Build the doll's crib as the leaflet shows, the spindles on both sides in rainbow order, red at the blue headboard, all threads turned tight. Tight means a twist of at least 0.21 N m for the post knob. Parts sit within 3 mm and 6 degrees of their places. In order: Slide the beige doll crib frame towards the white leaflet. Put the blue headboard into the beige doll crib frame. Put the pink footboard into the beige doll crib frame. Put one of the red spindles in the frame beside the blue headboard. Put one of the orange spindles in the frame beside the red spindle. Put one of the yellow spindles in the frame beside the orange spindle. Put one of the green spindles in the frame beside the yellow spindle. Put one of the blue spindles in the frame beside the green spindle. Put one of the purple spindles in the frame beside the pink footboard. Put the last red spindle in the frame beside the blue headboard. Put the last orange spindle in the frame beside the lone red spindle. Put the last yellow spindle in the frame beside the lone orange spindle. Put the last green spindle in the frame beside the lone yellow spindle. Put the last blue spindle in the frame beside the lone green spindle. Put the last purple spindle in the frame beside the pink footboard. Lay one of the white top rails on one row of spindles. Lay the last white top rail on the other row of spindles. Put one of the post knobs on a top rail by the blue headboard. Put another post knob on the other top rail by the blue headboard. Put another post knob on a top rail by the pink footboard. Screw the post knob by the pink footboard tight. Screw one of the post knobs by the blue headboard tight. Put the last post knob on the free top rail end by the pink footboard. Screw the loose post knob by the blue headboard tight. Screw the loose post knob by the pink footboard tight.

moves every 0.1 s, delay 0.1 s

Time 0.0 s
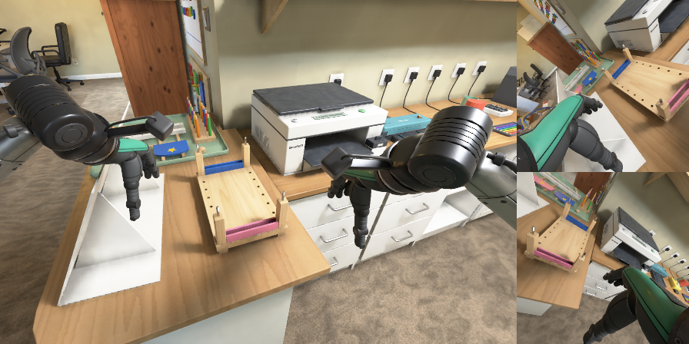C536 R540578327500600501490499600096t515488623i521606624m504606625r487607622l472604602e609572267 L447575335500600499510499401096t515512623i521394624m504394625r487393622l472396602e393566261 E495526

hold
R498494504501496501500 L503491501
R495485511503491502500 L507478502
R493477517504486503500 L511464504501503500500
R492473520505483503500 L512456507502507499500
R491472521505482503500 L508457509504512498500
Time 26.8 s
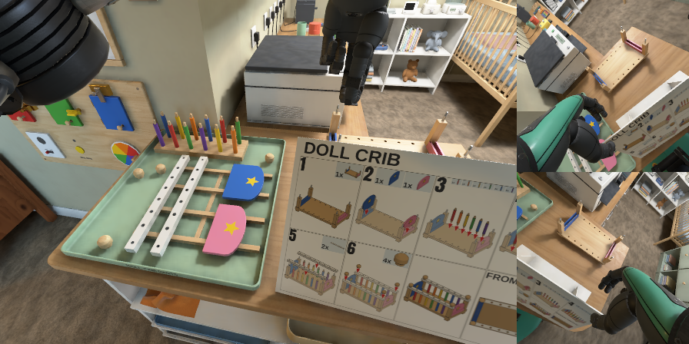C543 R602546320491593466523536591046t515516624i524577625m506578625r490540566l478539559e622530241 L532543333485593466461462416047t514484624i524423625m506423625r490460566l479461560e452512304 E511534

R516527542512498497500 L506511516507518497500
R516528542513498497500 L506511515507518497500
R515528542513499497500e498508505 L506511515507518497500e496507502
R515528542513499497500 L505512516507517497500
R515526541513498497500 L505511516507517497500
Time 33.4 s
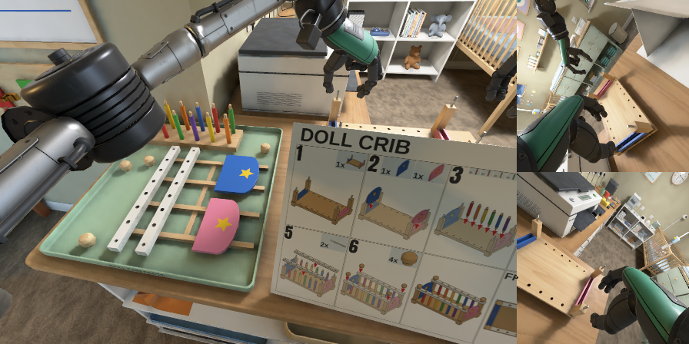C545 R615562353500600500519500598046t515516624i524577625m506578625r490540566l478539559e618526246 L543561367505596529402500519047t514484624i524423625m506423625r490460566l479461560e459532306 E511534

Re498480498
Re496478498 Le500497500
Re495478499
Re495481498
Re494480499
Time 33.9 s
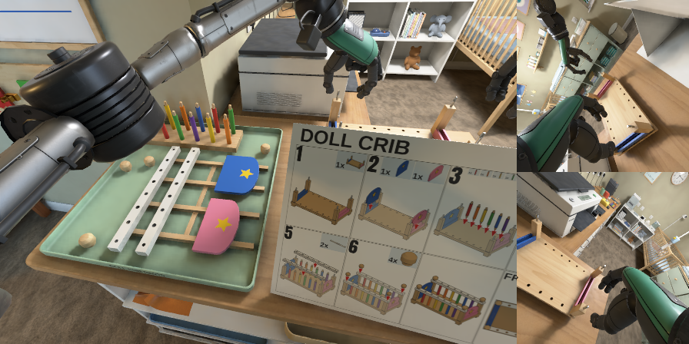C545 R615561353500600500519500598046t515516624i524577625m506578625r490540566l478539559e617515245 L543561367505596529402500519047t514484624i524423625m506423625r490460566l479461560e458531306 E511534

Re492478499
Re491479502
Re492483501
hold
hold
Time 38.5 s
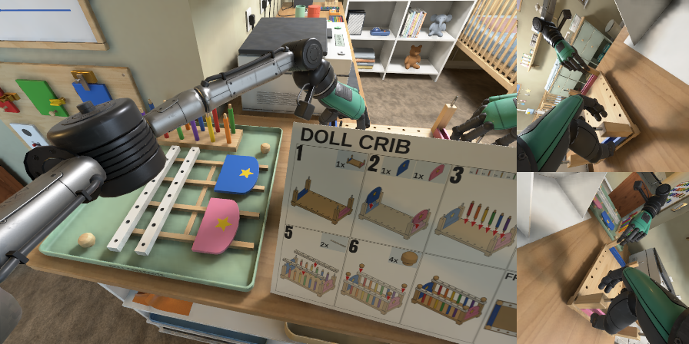C545 R616589353506596529402500519046t515516624i524577625m506578625r490540566l478539559e609535261 L545589365506596529402500519047t514484624i524423625m506423625r490460566l479461560e455546305 E511534

hold
hold
hold
R500500500t500503500i500498500m500498500 Lt501497500i500502500m500503500
Rt500505500i500496500m500496500 Lt501495500i500504500m500505500
Rt500505500m500496500 Li500504500m500505500
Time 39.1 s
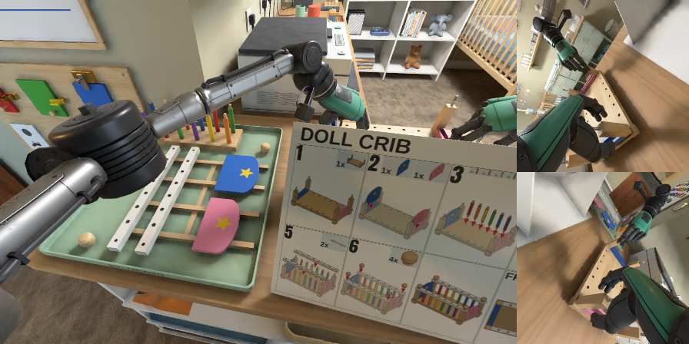C545 R616589353506596529402500519042t515519624i524575625m506576625r490540566l478539559e609535261 L545589365506596529402500519042t515482624i524425625m506425625r490460566l479461560e455546305 E511534

Rt500504500i500496500m500496500 Lt500496500i500504500m500505500
Rt500504500i500496500m500496500 Lt500497500i500504500m500505500
Rt500504500m500496500 Lt500497500i500504500m500505500
Rt500504500i500496500m500496500 Lt500497500i500504500m500505500
Rt500504500m500496500 Lt500496500i500504500m500505500
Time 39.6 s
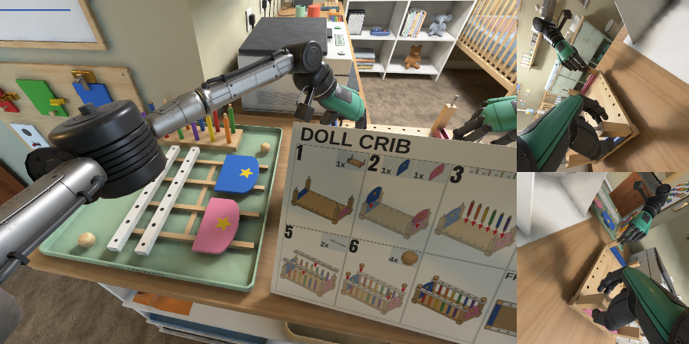C545 R616589353506596529402500519028t515525624i524568625m506569625r490540566l478539559e609535261 L545589365506596529402500519028t515476624i524432625m506434625r490460566l479461560e455546305 E511534

Rt500504500i500496500m500496500 Lt500496500i500504500m500505500
Rt500505500i500496500m500496500 Lt500496500i500504500m500505500
Rt500505500m500496500 Lt500496500i500504500m500500499
Rt500504500i500496500m500496500 Lt500496500i500504500m500499499
Rt500503499i500499500m500499500 Lt499501500i500504500m500499500
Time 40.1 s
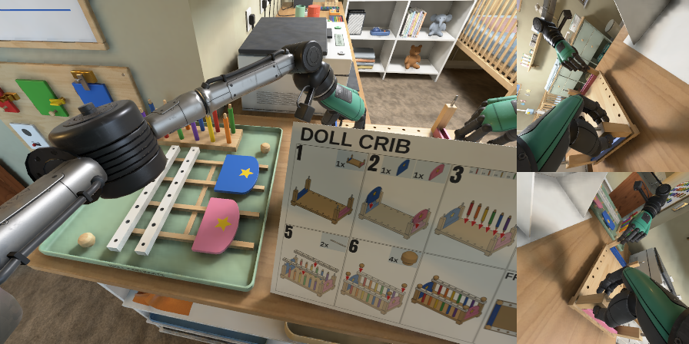C545 R616589353506596529402500519020t515530625i524564625m506564626r490540566l478539559e609535261 L545589365506596529402500519021t515472624i524437626m506436625r490460566l479461560e455546305 E511534

Rt501510497i499496499m500496498r500500498l501500499 Lt500497499i500501499m500503499
Rt502518494i499493498m500493497r500500497l501500497 Lt501489497i499505498m500506498r500500498l500499498
Rt502519493i499491497m500491496 Lt501482495i499508498m500509497r500500497l501500497
Rt502519493i499490497m500490496r500500497l501500497 Lt501481494i499509497r500500497l501500497
Rr500500497 Li499510497m499509496r500500497l501499497
Rt501519494r500500497l500500498 Li498510497m499510496r500500497l501500497
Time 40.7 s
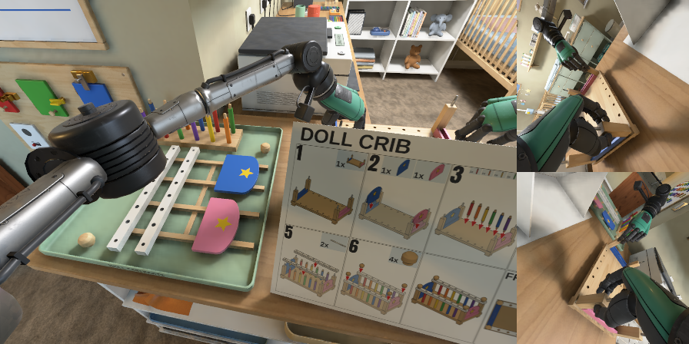C545 R616589353506596529402500519017t515532624i524564625m507564625r490540562l479539556e609535261 L545589365506596529402500519017t515470624i524438625m507437625r490460563l479461557e455546305 E511534

Rr500500497l500500498 Lr500500497l500500498
Lr500500497l500500498
Rr500501497l500501498
Lr500499497l500499498
hold
Rr499501499l500501499
R500498499 Lr499499499l500499499
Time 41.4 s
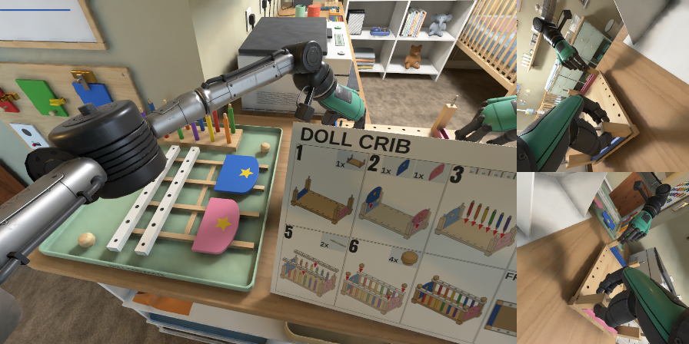C545 R616589353506596529402500519017t515532624i524564625m507564625r490542557l478541551e609535261 L545589365506596529402500519017t515470624i523438625m506438625r490459557l478459552e455546305 E511534

hold
Rr500501499l500501499
Lr500498499
hold
R499499499 L498500500
R497499498 L497500499500501500500
R494498497500501500500 L495500499
R491498496 L491499497
R488499494500501500500 L488499496500501500500
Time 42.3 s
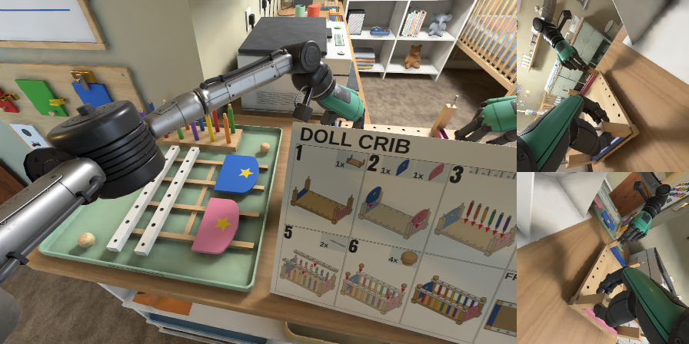C545 R615589352506596529402500520017t515531624i524563625m507563625r490543556l478542551e611535258 L543589365507595529402501520017t515469624i523438625m506438625r490457556l478459551e453546305 E511534

R484499492500501500500 L485500496
R482498491500502500500 L483500496500502500500
R481498491 L481500495
R481499492500501500500t502520493m499492497r500501500 L481499495500502501500
R482499492500501500500 L482499495500502501500
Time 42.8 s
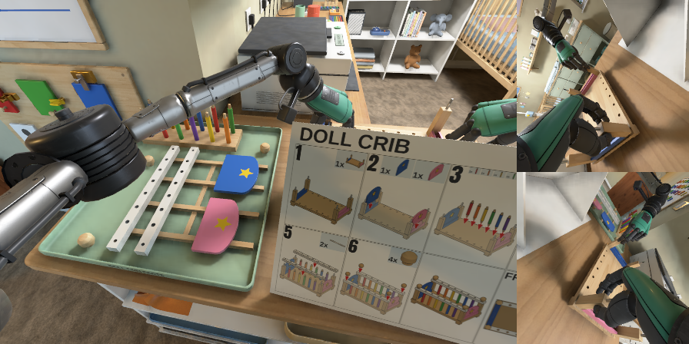C545 R607589348507596529403500522017t516531624i524563625m507563625r490543556l478542551e616533250 L536589363507595529403501522017t514469624i523438625m506437625r490457556l478459551e444548306 E511534

R484499492500502500500 L484500495
R486499493 L486500496500501500500
R489499494e503495494 L488500496499501500500
R492499496 L491500497
hold
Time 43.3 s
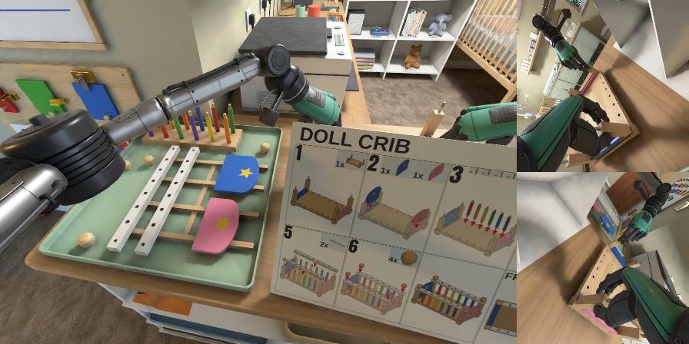C545 R601589345507596529403500524017t515531624i524563625m506563625r490543556l478542551e619532246 L530589361508595529403500525017t514469624i523438625m506437625r490457556l478459551e438549305 E511534

R498499499 L497499499
hold
hold
L498500499
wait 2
Rt501510497i499496498m500496498 Lt501491498i500505499m500505498
R499498499t500499500i500499500m500499500 L498499499t500501500i500501500m500501500
Ri500501500m500501500 Li500499500m500499500
Rt500499500i500501500m500502500 Lt500502500i500499500m500499500
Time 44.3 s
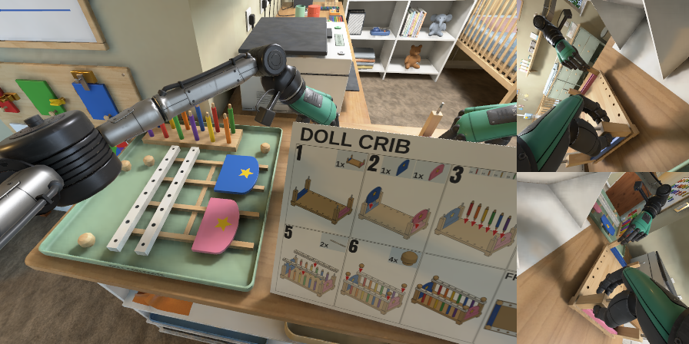C545 R600589345507596529403500524020t515529625i524564625m506564625r490543556l478542551e619532246 L529589361508596528403500525020t514471624i524436626m506436626r490457556l478459551e438549305 E511534

Rt500499500i500502500m500502500 Lt500502500i500498500m500499500
Rt500498500i500503500m500503500 Lt500503500i500498499m500498499
Rt500491500i500508500m500508500r500498503l500499503 Lt500508500i499491499m500491499r500502504l500501502
Rt500488500i500511500m500511500r500499503 Lt501511500i500488499m500486499r500501503l500502505
R500500500r500498506l501498506 Li500491500m500491500r500502507
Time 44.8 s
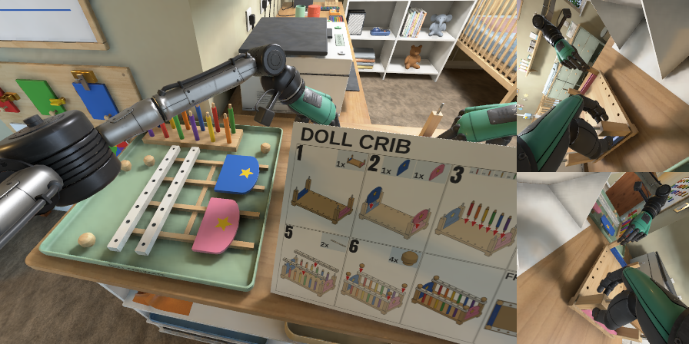C545 R600589345507596529403500524037t515521625i524573625m506573625r490542558l478541553e619532246 L529589361507596528403500525038t514479624i523426625m506426625r490458559l478460554e438549305 E511534

Rr500499504l500499503
Rr500500504l500500502 Lr500500503l501500502
Rr500500502l500500502 Lr500500502
Rr500500502 Lr500500502l500500502
Rr500500502 Ll500500502
R500499500r500500502l501500501 Lr500500501
Rr500499501l501500501 L500499500
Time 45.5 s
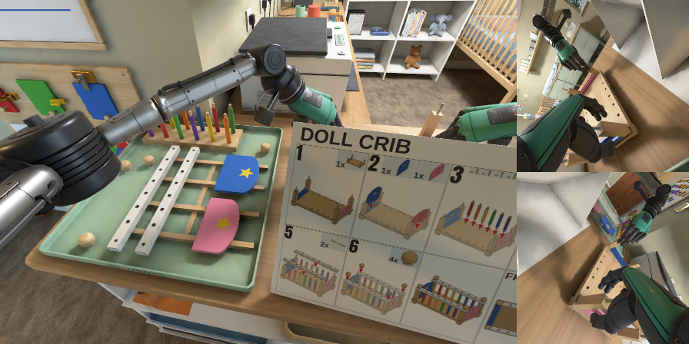C545 R600589345507596529403500524046t515516625i524577625m506577625r490541566l479540558e619532246 L529589361508596528403500525046t515483624i523423625m506422625r490459565l478461559e438549305 E511534

R500488500r500499501 L500488500e499491501
R500468500l500499501 L500468500e500482503
R500456500 L500455499
R499458499 L500458498
R499469499 L500469499
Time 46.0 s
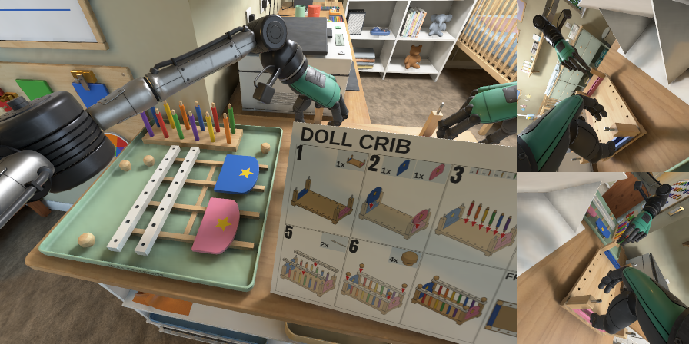C545 R600573345507595529403500524046t515516625i524577625m506577625r490540566l479539560e619528246 L529574361508595529403500525046t515483624i523423625m506422625r490459566l478461559e438542306 E511534

R500479500 L500480500
R500489500 L500489500
R500494500 L500494500
hold
hold
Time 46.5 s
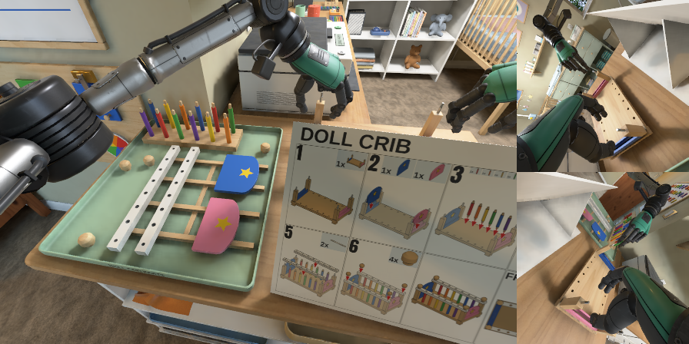C545 R600569345507596529403500524046t515516625i524577625m506577625r490540566l479539560e619526246 L529569361507596529403500525046t515483624i523423625m506422625r490459566l478461559e439539306 E511534

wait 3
L500500500
hold
hold
R495488500500503502500t500505500i500495500m500495500 L487501499498500500500t500507500i500494500m500494500
R488477499499506504500 L472502499495499501500t500512500i500488500m500489500
R478468498499510506500t500505500i500495500m500495500e501488494 L455504499492497501500t500516500i500484500m500485500e471503496
R470468497498513509500t500505499i500499500r500500499e501487492 L448508498490497502500t500517500i500483500m500483500e467502493
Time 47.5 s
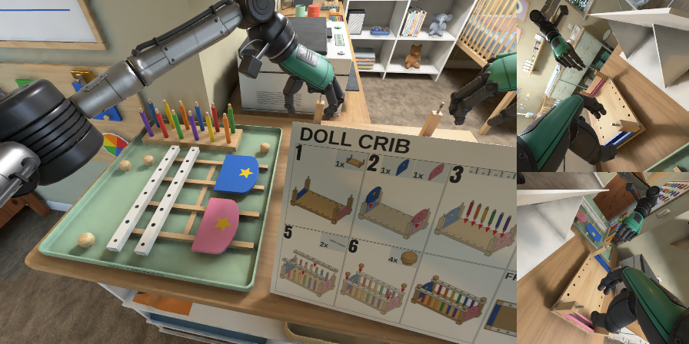C545 R594560344504596527406494534036t515521625i524572625m506572625r490540566l479539560e619524244 L517571360506597522403501522075t515498624i524407625m506408625r490459566l478461559e432541305 E511534

R466468497497514511500t500501500i500499500m500499500r499500500 L445515498490497502500t500517499i500488500m500483500
R466470497497515511500t500504499i500498500m500498499r500500499 L447521498490497502500i500493500
R467471497497515511500t500499500i500499500m500501500r500501500 L449526499490497502500i500495499
R467470497498515511500m500501500r500501500 L452529499490497503500m500498500
R466470497498515512500i500501500 L457533499492497503500
